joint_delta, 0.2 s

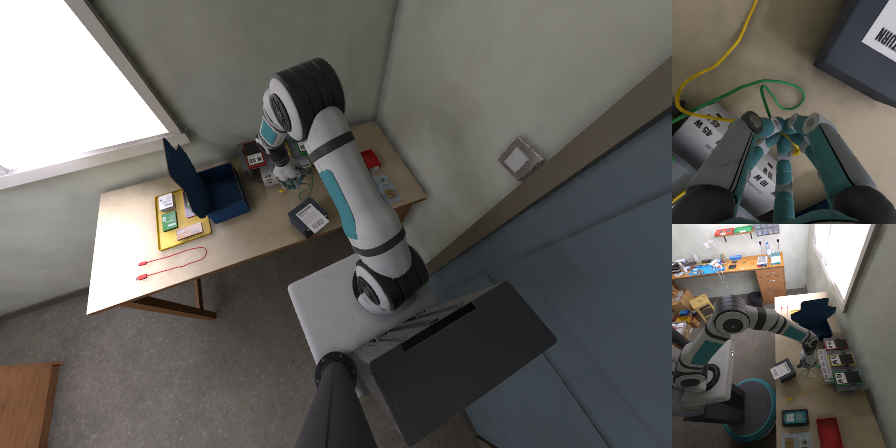R joints -10 43 97 -14 44 -59, 604 50 927, -3 -18 -98, 17 97 -19, 5, tips 0 -11 145, 7 -3 143, 7 8 145, -6 8 144, -11 -2 145. Torso joints 766. Base. Camera 0 159 1692, 41 -21 -89, -44 -90 0

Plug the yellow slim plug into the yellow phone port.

R493509504504487498495t500508496i494503496m494493495r505494495l509503494 B500500500
